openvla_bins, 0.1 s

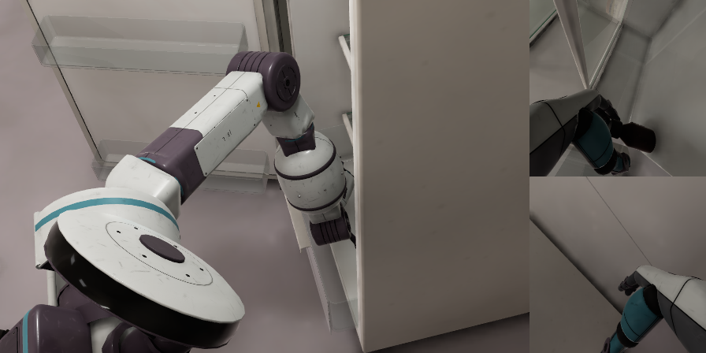R 524 414 1350, -9 -59 80, 97 -22 -5, 119, tips 21 -14 152, 30 130 154, 6 130 155. L 163 37 2022, -27 6 96, -44 88 -18, 65, tips 21 -15 153, 30 -101 155, 5 -101 155. Camera 1829, -11 -58 -81

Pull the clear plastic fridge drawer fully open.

128 128 128 128 128 128 255 128 128 128 128 128 128 128 128 128 123 118 113 130 127 128 142 128 128 128 128 128 128 128 128 128
